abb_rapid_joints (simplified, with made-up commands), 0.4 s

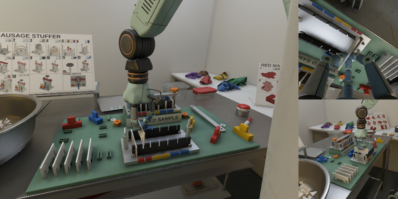R joints -21 10 123 -7 39 -57, 351 128 972, 1 -2 -100, 13 99 -2, 2, tips 0 -11 147, 7 4 146, -7 5 146. Torso joints 275. Base. Camera -62 267 1225, 86 -36 -35, -38 -92 2
MoveAbsJ [-20.6,10.0,123.2,-6.9,39.5,-56.6], v10, fine, tool0;
g_MoveTo 2.1;
Set_thumb [0.0,-10.7,147.1];
Set_index [6.5,4.4,146.3];
Set_middle [-7.1,4.7,145.8];
Set_torso [275.0];
Set_base [0.0,0.0,0.0];

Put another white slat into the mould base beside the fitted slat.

MoveAbsJ [-22.1,11.1,123.5,-11.2,38.6,-51.4], v50, fine, tool0;
g_MoveTo 0.0;
Set_thumb [0.0,-1.3,142.8];
Set_index [1.4,-3.3,142.2];
Set_middle [-1.1,-1.5,141.8];
Set_base [-0.1,-0.1,0.0];
